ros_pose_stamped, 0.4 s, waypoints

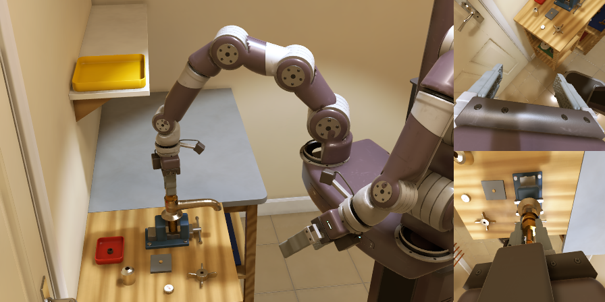R 410 -429 967, 0 0 -100, -18 -98 0, 23. L 320 118 1150, 46 -49 -74, -89 -29 -36, 94. Base. Camera 809 804 1871, -36 -77 -52, -91 42 0
right_pose: {position: {x: 0.4103, y: -0.4290, z: 0.9669}, orientation: {x: -0.996, y: 0.092, z: -0.002, w: 0.001}}
right_gripper: {position: 0.0234}
left_pose: {position: {x: 0.3205, y: 0.1179, z: 1.1504}, orientation: {x: 0.718, y: -0.596, z: 0.357, w: 0.043}}
left_gripper: {position: 0.0940}
base: {forward: 0.0000, left: 0.0000, turn_left: 0.000}

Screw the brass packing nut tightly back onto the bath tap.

right_pose: {position: {x: 0.4104, y: -0.4282, z: 0.9659}, orientation: {x: -0.860, y: 0.510, z: -0.001, w: 0.000}}
right_gripper: {position: 0.0000}
base: {forward: -0.0002, left: -0.0001, turn_left: 0.000}
